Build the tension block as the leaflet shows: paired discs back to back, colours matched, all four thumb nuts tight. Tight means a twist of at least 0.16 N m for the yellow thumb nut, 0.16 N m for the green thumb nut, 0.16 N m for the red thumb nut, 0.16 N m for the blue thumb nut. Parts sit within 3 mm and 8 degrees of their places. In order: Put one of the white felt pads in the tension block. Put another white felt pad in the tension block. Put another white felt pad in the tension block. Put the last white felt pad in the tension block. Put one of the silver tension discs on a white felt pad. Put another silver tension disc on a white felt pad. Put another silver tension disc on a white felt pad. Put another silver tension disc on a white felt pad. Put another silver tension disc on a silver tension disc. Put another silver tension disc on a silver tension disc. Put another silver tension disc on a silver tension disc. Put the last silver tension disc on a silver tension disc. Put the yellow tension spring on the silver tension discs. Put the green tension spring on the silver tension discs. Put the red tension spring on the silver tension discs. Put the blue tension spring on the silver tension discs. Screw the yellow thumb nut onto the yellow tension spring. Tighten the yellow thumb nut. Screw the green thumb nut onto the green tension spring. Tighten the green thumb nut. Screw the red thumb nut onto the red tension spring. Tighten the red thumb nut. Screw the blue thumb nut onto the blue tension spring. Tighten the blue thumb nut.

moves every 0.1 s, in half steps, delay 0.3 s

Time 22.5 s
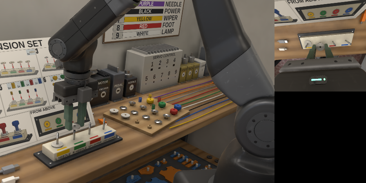C520 R470609457500600500568500573029e516476424

R502510500
R502510500
R502510500
R502510500
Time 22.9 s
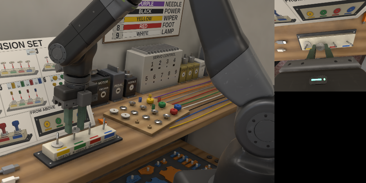C520 R470611457500600500568500573029e514477425

R502510500
R502510500
R502512500
R502512500
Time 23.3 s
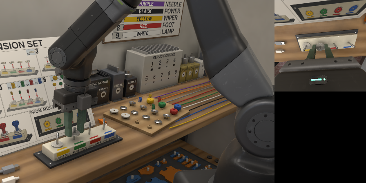C520 R471614457500600500568500573029e512479425

R502510500
R502510500500500500512
hold
R502502500
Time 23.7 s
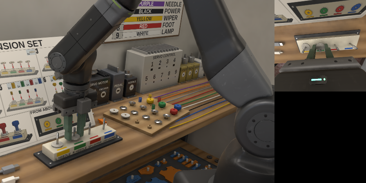C520 R471616457500600500568500573029e511480426

hold
hold
hold
hold
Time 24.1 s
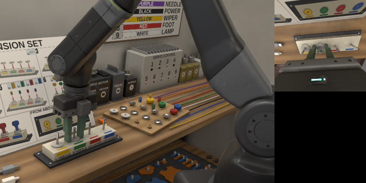C520 R471618457500600500568500573041e510481426

hold
R502486498
R502470498
R502454500
R505444507
R517448523
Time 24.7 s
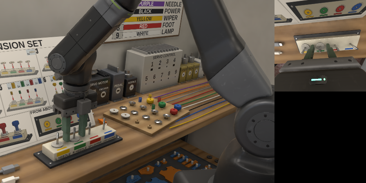C520 R471614457500600500568500573041e512479425

R528460543
R540476565
R550488581
R555496588
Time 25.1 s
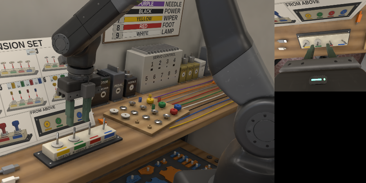C520 R474604462500600500568500573041e520474426

R555498590
R557500588
R557500588
R555500588
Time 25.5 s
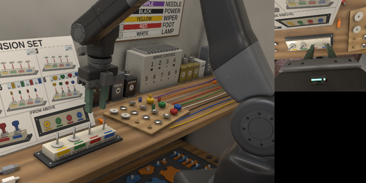C520 R485602481500600500568500573041e525474436

R555502586
R552516579
R544530570
R531544547
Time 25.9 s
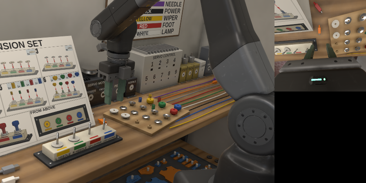C520 R497603500500600500568500573041e530476447

R518550527
R508542511
R504528503
R502514498
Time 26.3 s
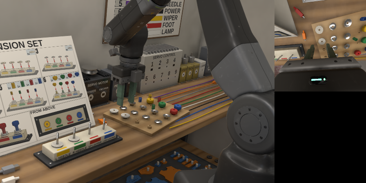C520 R504612512500600499568500573041e529483457

hold
hold
hold
hold
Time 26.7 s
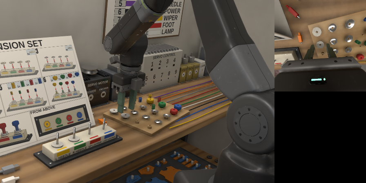C520 R504616512500600500568500573041e527485460

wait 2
R503502496
R503504496
R502508498
R502510498
R502510498
R502510498
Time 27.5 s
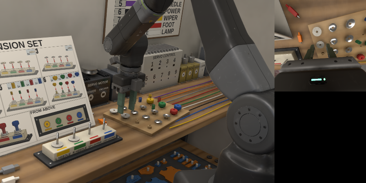C520 R505617512500600500568500573041e527485460

R502510498
R502510498
R502506498
hold
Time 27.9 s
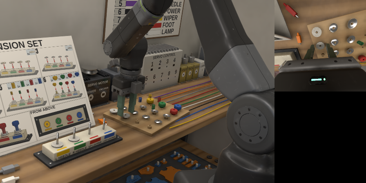C520 R505620512500600500568500573041e526487461

hold
R500498498500500500475
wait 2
R502500500
hold
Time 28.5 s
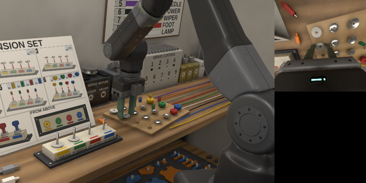C520 R505621512500600500568500573041e526487462

hold
hold
hold
R502486498
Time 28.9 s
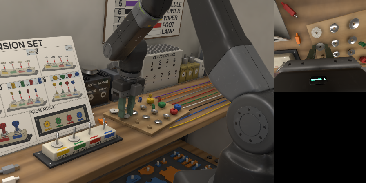C520 R505621512500600500568500573029e525487462

R502470498
R499450492
R495436483
R483436465
R472448447
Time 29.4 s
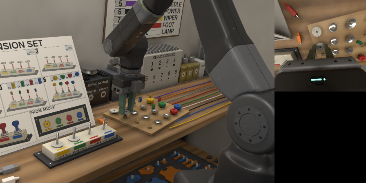C520 R504615511500600500568500573029e528484459

R461468427
R455484414
R452494409
R454498408
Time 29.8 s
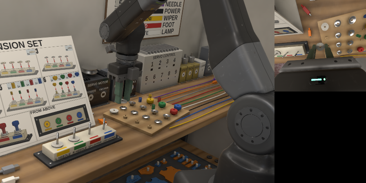C520 R498604500501600500568499573029e530476447

R454500410
R455502414
R461506425
R471510439
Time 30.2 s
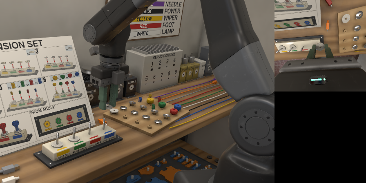C520 R487604481501600500568499573029e526474436

R482514463
R493514483
R499510494
hold
